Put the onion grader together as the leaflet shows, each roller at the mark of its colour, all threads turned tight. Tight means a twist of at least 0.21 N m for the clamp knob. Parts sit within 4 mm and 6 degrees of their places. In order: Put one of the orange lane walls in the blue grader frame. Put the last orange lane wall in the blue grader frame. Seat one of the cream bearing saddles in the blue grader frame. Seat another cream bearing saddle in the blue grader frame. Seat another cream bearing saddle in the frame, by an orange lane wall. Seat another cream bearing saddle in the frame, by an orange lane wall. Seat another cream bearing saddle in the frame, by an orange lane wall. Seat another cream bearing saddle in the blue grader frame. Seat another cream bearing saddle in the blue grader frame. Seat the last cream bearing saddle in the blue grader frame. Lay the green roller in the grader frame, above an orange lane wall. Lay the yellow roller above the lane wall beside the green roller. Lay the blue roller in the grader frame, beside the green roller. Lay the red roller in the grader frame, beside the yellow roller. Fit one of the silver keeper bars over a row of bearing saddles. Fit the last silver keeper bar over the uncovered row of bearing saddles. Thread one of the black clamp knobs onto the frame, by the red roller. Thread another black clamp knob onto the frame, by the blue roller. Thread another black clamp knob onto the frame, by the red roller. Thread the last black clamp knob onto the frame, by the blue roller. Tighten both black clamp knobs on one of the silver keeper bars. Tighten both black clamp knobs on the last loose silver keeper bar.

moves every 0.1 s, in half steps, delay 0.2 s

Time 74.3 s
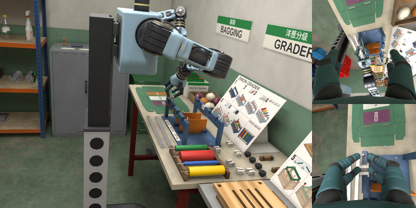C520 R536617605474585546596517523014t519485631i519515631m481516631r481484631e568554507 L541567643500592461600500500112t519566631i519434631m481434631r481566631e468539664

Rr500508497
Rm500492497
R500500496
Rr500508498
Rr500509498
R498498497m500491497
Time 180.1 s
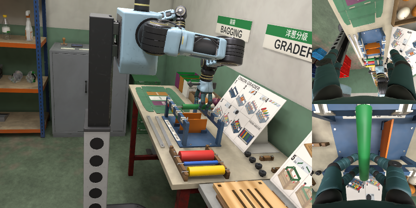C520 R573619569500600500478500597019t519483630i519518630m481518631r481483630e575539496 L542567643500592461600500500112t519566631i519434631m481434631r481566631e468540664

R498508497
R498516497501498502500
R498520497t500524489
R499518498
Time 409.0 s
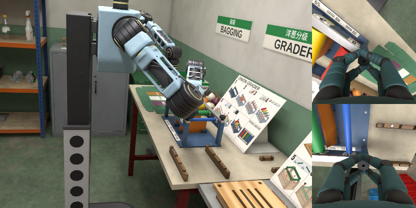C520 R552620533500600500532500405000t519491629i519503628m481506629r481496628e535575459 L534619611500600500421500561000t520504628i519492630m481497627r481507630e487532662

R497498499500408500500t500492502i500516503m500513502r500485503 L497498499500408500500t499514502i500490501m500485503r500510501
R499498498500380500500t500498500m500505500r500494501 L499498498500378500500t499505501i500496501m500492502r500504501
R501500497500366500500t500501500i500501500m500501500r500499500 L499500498500364500500t499499500i500500501m500499500
R499500498501362502500i500497500m500498500r500502500 L499500498499360498500t500497500i500501500m500502500e498504501
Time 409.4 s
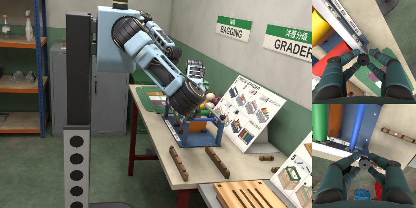C520 R552619533500600500567499426022t519482631i519520631m481519631r481481631e538572458 L534619611500600500403500524022t519520631i519482631m481481631r481517631e487532662

R499500498500360500500 L499498498499358498500
R499498498500360500500r500502500 L497498499500358500500
R499498498500360500500e518468495 L496498498500358500500t500499500
R499498498500362500500 L496500498500358500500
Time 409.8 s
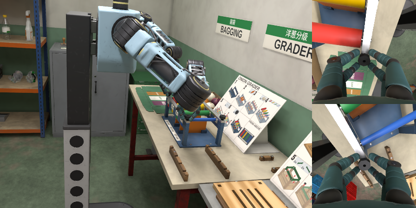C520 R552619533500600500600500496018t519483631i519517631m481517631r481483631e541567457 L534619611500600500415500447018t519517631i519483631m481483631r481517631e486533662

R498500497500362500500 L499500498500358500500
R498500497500360500500 L499498498500358500500
R497498499498360501500 L499498498502358499500e502506499
R499498498498360501500 L499498498502358499500
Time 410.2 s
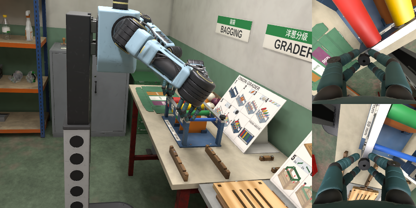C520 R552619533501600500573499568018t518483631i519517631m481517631r481483631e543563457 L534619611500600500480500402017t519516631i519483631m481483631r481517631e485535663

R499498498500360500500 L497500499500358500500
R499500498500360500500e513472501 L497500499500358500500
R499498498500362500500 L497498499500358500500
R497498499500362500500 L499498498500360500500e502504499
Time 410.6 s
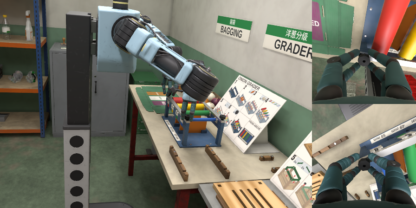C520 R552619533500600500502500600018t518483631i519517631m481517631r481484631e545559457 L534619611500600500557500418017t519516631i519483631m481483631r481517631e485536663

R497500499500360500500 L499498498500360500500
R497500499500360500500 L499500498500358500500
R499498498500360500500 L499500498500358500500
R499498498500360500500 L499500498500358500500e500504500
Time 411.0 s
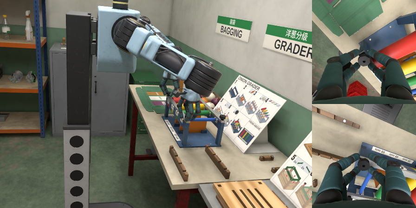C520 R552619533500600500430500571018t518483631i519517631m481517631r481484631e547555457 L534619611500600500599500485017t519516631i519483631m481483631r481517631e484537663

R499498498500360500500 L497498499502358499500
R499500498500360500500 L497498499500358500500
R497500499499360498500e510478508 L496498498500358500500
R499500498499362498500 L499498498500358500500
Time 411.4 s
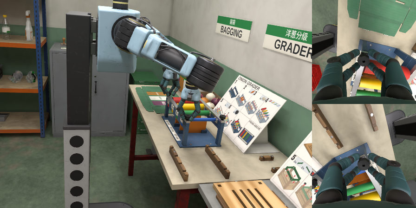C520 R552619533500600500400500499018t518483631i519517631m481517631r481484631e548551457 L534619611500600500579500561017t519516631i519483631m481483631r481517631e484538663

R497498499500362500500 L499500498500366500500e502506499
R499498498500360500500 L499500498500404500500
R498498497500368500500 L498500497500446500500
R498500497500404500500
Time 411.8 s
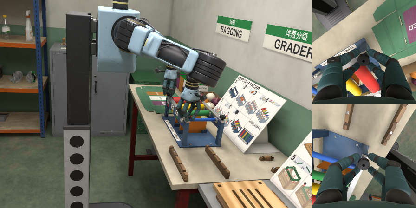C520 R552619533500600500430500428018t518483631i519517631m481517631r481484631e549548458 L534619611500600500517500599017t519516631i519483631m481483631r481517631e483540663

hold
R497498499500480500500 L497498499
hold
hold
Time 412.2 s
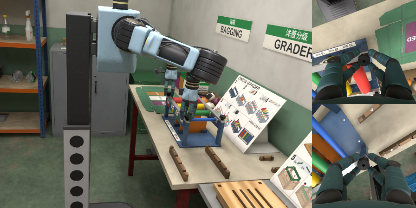C520 R552619533500600500466500406018t518483631i519517631m481517631r481484631e550547458 L534619611500600500507500600017t519516631i519483631m481483631r481517631e483540663

hold
R499500498500504500500t500505500i500494500m500495500r500505500 L499500498500504500500t500494500i500504500m500505500r500494500
R499500498500506500500 L499500498500508500500
R499500498500510500500t500505500i500494500m500495500r500505500 L499500498500510500500t500494500i500504500m500505500r500494500
R499500498502516499500t500501500i500494500m500495500r500505500 L497498499500518500500t500494500i500504500m500505500r500494500
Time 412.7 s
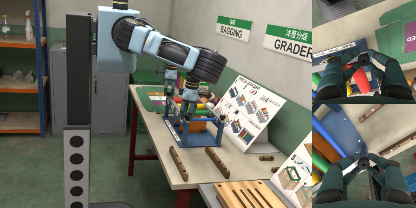C520 R552619533500600500465500406011t519486631i519514631m481514631r481486631e550547459 L534619611500600500509500600011t519512631i519485631m481486631r481514631e483540663

R497498499502548499500i500494500m500495500r500505500e500500500 L497498499500552500500t500494500i500504500m500505500r500494500
R496498498500586500500i500494500m500495500r500505500 L497498499500592500500t500499500i500504501m500505500r500494500
R497498499500614500500m500495500r500505500 L498498497500624500500t500496498i500505498m500506498r500493497e507488500
R497500499500626500500t500505498i500493497m500495498r500506497 L498498497500638500500t500489494i500516492m500516492r500482490
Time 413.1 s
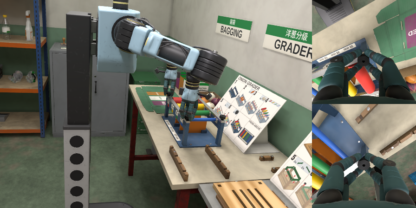C520 R552619533500600500444500417004t519487631i519508632m481508631r481492631e550547458 L534619611500600500534500594002t519507632i519489631m481491631r481509632e483539663

R497500499500630500500t500513494i500483490m500484491r500517491 L497498499502642499500t500480489i500526484m500526484r500472482
R499500498500632500500t500519490i500473482m500474483r500526483 L497498499502644499500t500480488i500528482m500528481r500470480
R499498498500632500500t500518490i500472480m500472481r500529480 L497496499500644500500t499484491i500525484m500525483r500473482
R499496498500632500500t500517491i500473481r500528481e494514499 L497496499500644500500e503490498
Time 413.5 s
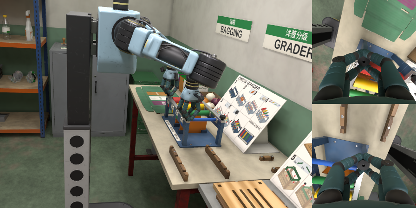C520 R552620533500600500403500475000t519492629i519503630m481506630r481494630e549550458 L534620611500600500591500542000t520500628i519495629m481498629r481504630e484538663

R499496498500632500500 L497496499500644500500
R498496497500632500500i500477484r500523484 L497496499500644500500m500523484r500472481
R498496497500632500500 L497496499500644500500
R498496497500632500500 L498496501500644500500e504490500
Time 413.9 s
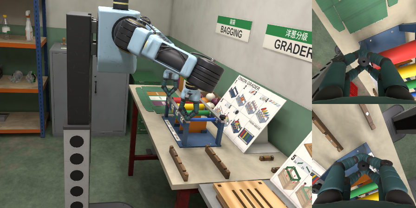C520 R552620533500600500417500556000t520494629i519500629m481505630r481499628e547553457 L534619611500600500588500453000t520499628i519493630m481498628r481505631e485537663

R498496497500632500500i500476483 L498496501501644497500
R498496497499632498500 L498496501501638497500
R496496498500632500500 L498496501500600500500
R496496498500632500500e493516500
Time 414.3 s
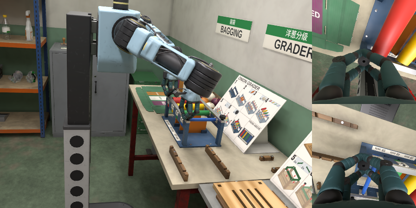C520 R552620533500600500469500595000t520494629i519500629m481506630r481499628e546557457 L534619611500600500536500407000t520499628i519493630m481498628r481505631e485536663

R496496498500632500500
R496496498500626500500 Lr500471480
R496496498500590500500
R496496498500550500500t499500502i500504502m500501500r500496503
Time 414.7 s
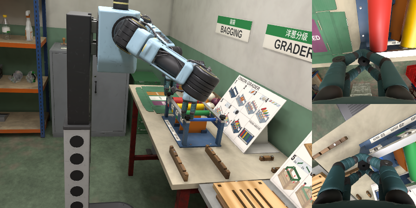C520 R552620533500600500542500591000t520493629i519501629m481507631r481500628e544560457 L534619611500600500512500401000t520499628i519493630m481499628r481505631e485536663

hold
Rt499502502 Li500527482
Rt499504500
Rt500507496i500492496m500487494r500506497
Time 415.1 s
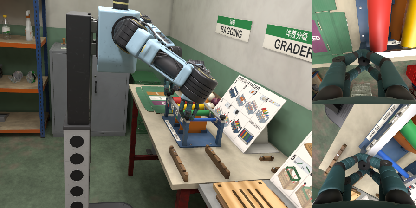C520 R552620533500600500560500580000t519492631i519501629m481509631r481501629e544561457 L534619611500600500512500401000t520499628i519493630m481499628r481506631e485536663

R497498499500514500500t500514492i500482489m500476487r500516490 L497498499502522499500
R497498499500536500500t500520488i500474482m500469480r500523483 L497498499502558499500e506492498
R497496499500556500500i500475482 L499498498500592500500
R496496498500568500500t499520488m500468480 L499496498500612500500
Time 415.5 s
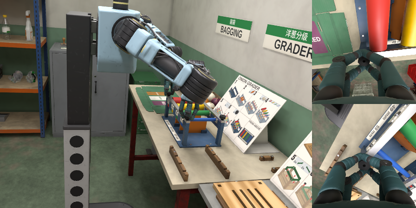C520 R552620533500600500566500575000t519492631i519500629m481509631r481502628e544562457 L534619611500600500501500400000t520499628i519493630m481499628r481506631e485535663

R496496498499560498500 L499496498500598500500r500469479
R496498498500540500500m500467479 L499498498500564500500
Li500529481r500468478
R496500498
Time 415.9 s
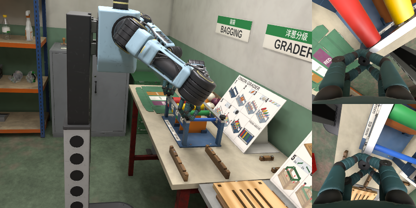C520 R552619533500600500586500551000t519491631i519500629m481511633r481504627e543564457 L534619611500600500449500414000t520497627i519491631m481499627r481508632e486534663

hold
hold
R496500498500532500500t500525486i500472479m500462474r500524482 L499498498500534500500t499487492i500534477m500525482r500464474
R496500498500562500500t500527483i500470475m500459470r500526479 L499498498500566500500t499485490i500537473m500527479r500462471
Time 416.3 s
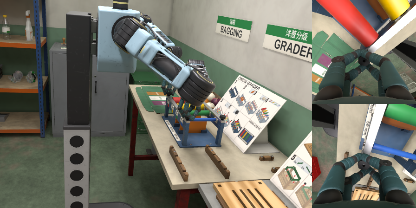C520 R552619533500600500588500548000t519490631i519500629m481512633r481504627e543564457 L534619611500600500446500416000t520497626i519490631m481500627r481508632e486534663

R495500496500586500500i500469474r500526478 L499498498500592500500i500538472m500528479r500461470e506492498
R495500496502588499500m500458469r500525479 L499498498500594500500t498485489m500527478r500461469
R495500496502566499500 L496498498502570499500t498485490m500527479
R493500497502538499500i500471476
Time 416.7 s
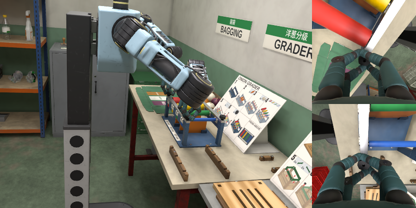C520 R552619533500600500599500511000t519489632i519498628m481514633r481508625e541566457 L534619611500600500416500445000t520496626i519489632m481501627r481508632e486534662

R491502496500516500500r500523480
R491502496 L495498496500506500500
Li500539471
hold
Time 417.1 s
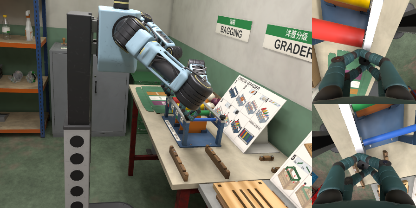C520 R553619533500600500600500494000t519490631i519498628m481514633r481508625e541567457 L534619611500600500408500460000t521495626i519489632m481501627r481508632e486533662

hold
R496498498 L496498498500500500500
hold
hold
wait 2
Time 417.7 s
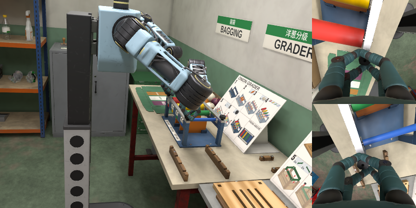C520 R553619533500600500600500494000t519490631i519498628m481514633r481507625e541567457 L534619611500600500408500460000t521496626i519489632m481501627r481508632e486533663

R496500498500532500500 L496498498502528499500
R496500498500566500500 L496498498502552499500
R493500497502592499500 L496498498500552500500
R493502497502596499500
R492502498500572500500i500474478 L493500497
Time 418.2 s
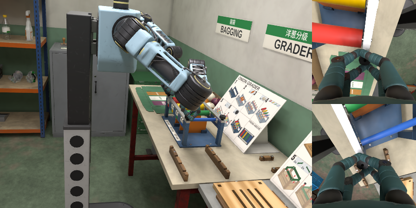C520 R553619533500600500596500473000t519489631i519496627m481514633r481508625e540569458 L534619611500600500403500475000t521495625i519488632m481501627r481508632e486533663

hold
hold
hold
hold
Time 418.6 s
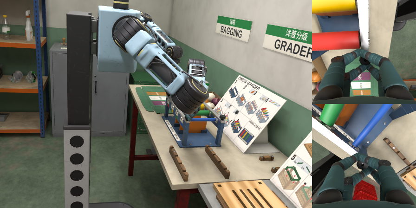C520 R553618533500600500580500440000t519488632i519495626m481514633r481508625e538571458 L535619611500600500401500484000t521495625i519488632m481501627r481508632e486533662

hold
R494504499502532499500 L493502497502532499500
R494504499502562499500t499524487i500480485m500463476r500516487e492512503 L493502497502566499500
R494504502502586499500t499518491i500488491m500471484r500508493 L492502498500590500500
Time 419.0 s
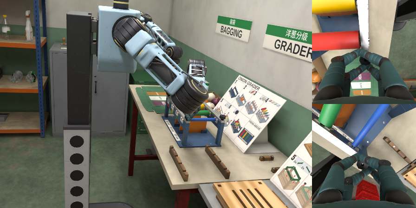C520 R553618533500600500577499436000t519488632i519496626m481514633r481508625e538571458 L535619611500600500401500488000t521495625i519488632m481501627r481508632e486533662

R494502502500588500500t499511495i500497497m500481491r500499498 L492502498501596502500
R493502504500566500500t500519490i500485489m500469482r500510491 L493502500501570502500
R495504503t500528483i500474478m500457469r500520483 L497502499500540500500
Rm500455468
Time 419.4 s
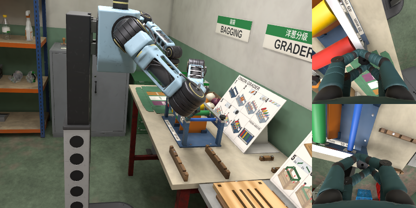C520 R553618532501600500539499408000t519488631i519496625m481516633r481509622e536574459 L534619611500600500407500537000t520495625i519488632m481503626r481509632e486533662

Rt500528483i500475480r500519485 Lm500524481
Rt500528483
hold
R497500499t499529483i500474480r500519486 L497500499500500500500
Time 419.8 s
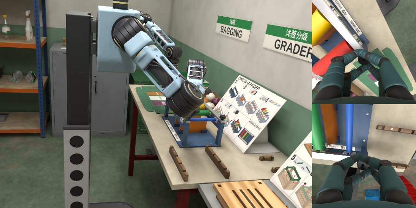C520 R553618532501600500535500406000t519489631i519496625m481516633r481510622e536574459 L534619611500600500409500541000t520495626i519488632m481503626r481510633e486533662

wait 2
R498500501t500528483i500475479r500519484
R497500499i500476479m500456468r500518484 L497500499500500500500
Rt500527483m500456469
Rt500526484i500477479r500517484 Li500539471m500523481
Ri500478479m500457469 Lt498487490r500460469
Rt500525484i500479479 Lt498488489i500538471m500522480r500461469
Rt500524485i500479480m500458470r500516484 L497498499500500500500t498489490i500537472m500521480
Rt500523485i500480480m500459470 Li500536472r500462470
Rt500521486i500480481r500516484 Lt499489490i500535473m500520480r500463470
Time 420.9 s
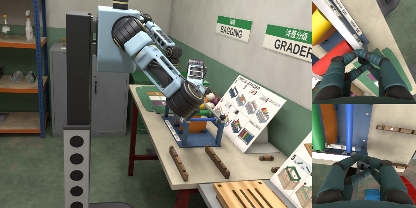C520 R553618532501600500536500407000t519489630i519496624m481515633r481509622e536574459 L534619611500600500408500540000t520496625i519489631m481503625r481510632e486533662

Ri500481481m500460471r500516484 Lt499490490i500534474m500520481r500465471
Rt500517489i500483484m500463474r500514486 Lt499492492i500531476m500518483r500468474
R495500503500496500500t500508495i500496494m500476486r500501496 Lt499503499i500517489m500504494r500483488
R496502505500494500500t500493502i500516504m500497498r500481505 Lt500520505i500495500m500483503r500506500
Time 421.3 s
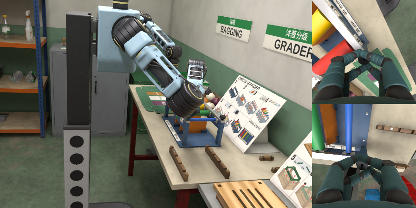C520 R553619532501600500536500407000t519490628i519498622m481514632r481508620e536574458 L534618611500600500408500540000t520498623i519491630m481501623r481508630e486533662

R494500506500490500500t500486505i500526508m500509502r500471508 Lt500528506i500483503m500472506r500519503
R494498506500474500500r500468510 L497502502t500527506i500482504r500519504
R497500507500434500500t500492503i500514505m500508502r500469511 Lt499517504i500487503m500483505
R502504503500396500500t500499500i500504502m500502500r500475509 Lt499503501i500496500m500495502r500505500
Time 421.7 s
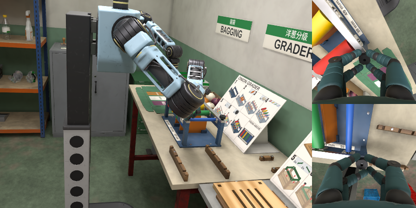C520 R552618532500600500542500409022t519479632i519517628m481518633r481493624e536574459 L534618611500600500408500540026t520522628i519480632m481481627r481520632e486533662

R502502499500370500500t500502499m500499499r500496503 Lt499497501r500499499
R500500496500360500500t500503499i500498501m500498499r500506500 Lt500496501i500502499m500502501r500497499
R496498498500358500500t500503499i500497501r500509499e522464493 Lt500497501m500502501r500497499
R496498498500356500500m500498499r500507499 Lt500498500i500502499m500503501
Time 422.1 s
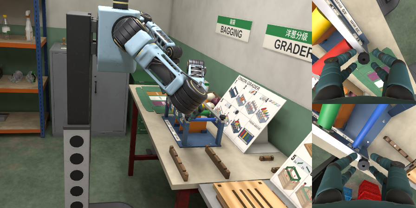C520 R553619533501600500588499453026t519479632i519521630m481520633r481475631e538570458 L534619611500600500408500540032t519524630i519476632m481475629r481524632e486533663

R497498499500356500500t500502499 Lt500498500i500502500r500498499
R499498498500372500500i500498500r500503500 Lt500498500i500502500
R499498498500416500500t500502500 Lr500498500
R499498498500458500500 Li500501500m500501501
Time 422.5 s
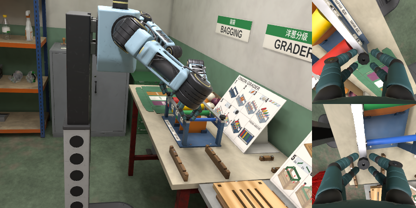C520 R552619533501600500595499531021t519481631i519519630m481518632r481481630e541565457 L534619611500600500408500540028t519522630i519478631m481478630r481522631e486533662

R499500498 Li500501500r500499500
Ri500499501m500499500
Rr500501501 Lt500499500m500501500r500499499
Rt500504500i500498501m500495500r500502501 Lt500499501i500501500m500501500r500499500
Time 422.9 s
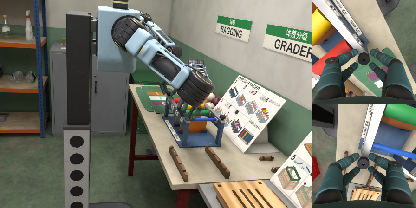C520 R552619533501600500588499548018t519483631i519517631m481518632r481482631e542564457 L534619611500600500408500540026t519521630i519479631m481479631r481521631e486533662

R497500499500502500500t500506499i500495500m500493499r500504500
R497500499500506500500t500506500i500495500r500505500
R497498499500508500500t500506500i500494500m500494500r500506500
R499498498500512500500t499500500i500495500m500495500r500505500
R499498498500540500500i500495500m500495500r500505500
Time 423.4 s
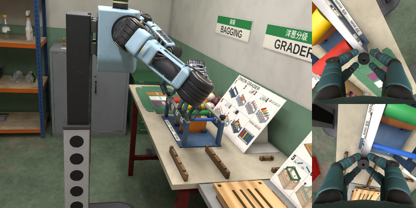C520 R552619533501600500589499546008t519489632i519513631m481511631r481487631e542564457 L534619611500600500408500540024t519520631i519480631m481480631r481520631e486533662

R499500498500576500500i500495500m500499500r500506500
R499500498502606499500i500495500r500501500e489518502
R499500498502618499500t500509496i500489494m500488494r500511494
R499500498502594499500t500519491i500476485m500473484r500524485
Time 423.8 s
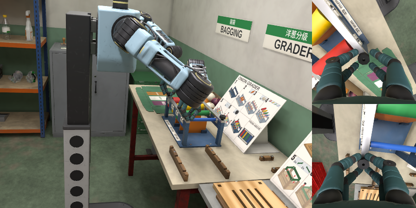C520 R552619533500600500598500521004t518487631i519508631m481509632r481492632e541566457 L534619611500600500408500540024t519520631i519480631m481480631r481520631e486533662

R497498499500556500500t500526485i500468474m500464473r500534474
Ri500470476m500464472
R497496499m500464473
Rt500499502i500503503m500499501r500498502
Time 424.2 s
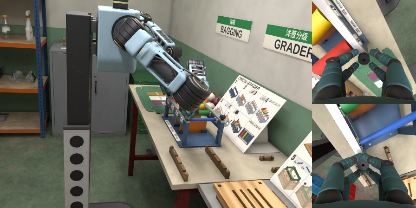C520 R552619533501600500596499473000t519491629i519501628m481506630r481497629e539569458 L534619611500600500408500540024t519520631i519480631m481480631r481520631e486533662

Rt500501502m500498501r500499502
Rt500502501
Rt500506500m500499499
Rt500508496i500492496m500487494r500508496
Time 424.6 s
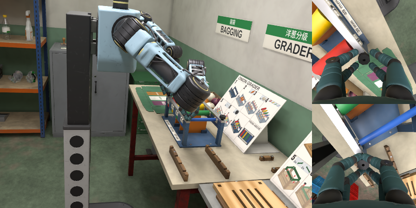C520 R552619533501600500596499472000t519490632i519503631m481510633r481497631e539569458 L534619611500600500408500540024t519520631i519480631m481480631r481520631e486533662

Rt499517490i500478486m500472483r500521486
Rt499525484i500467474m500461472r500532475
Rt499526483i500466472m500460469r500534472
Rm500461470r500533473
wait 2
R497496499500534500500
R497496499500568500500
R498496501500592500500
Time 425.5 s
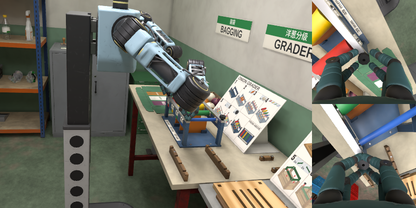C520 R552619533501600500596499471000t519492630i519501630m481507632r481498630e539569458 L534619611500600500408500540024t519520631i519480631m481480631r481520631e486533662

R498496501502596499500e489518505
R498496501502572499500i500468473
R498496501502542499500t500526484r500531474
Ri500469474m500460469r500530475
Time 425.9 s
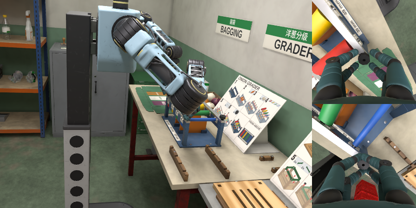C520 R552619533500600500573500431000t519491631i519500629m481508632r481500629e537572458 L534619611500600500408500540024t519520631i519480631m481480631r481520631e486533662

Rm500459468
Rr500528476
hold
Rt500524486i500473478m500462472r500525480
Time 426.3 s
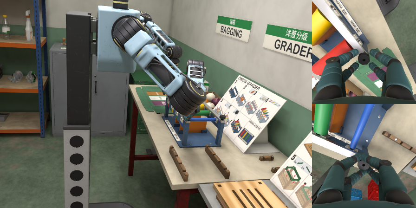C520 R552619533500600500564500423000t519490631i519499629m481510633r481502628e537572458 L534619611500600500408500540024t519520631i519480631m481480631r481520631e486533662

Rt500511494i500490492m500479487r500508493
Rt500496499i500512500m500502496r500486501
Rt500490500i500521502m500510498r500478503
Ri500525504r500475504
Ri500529505r500471506
R499496503500502500500i500517502r500476503
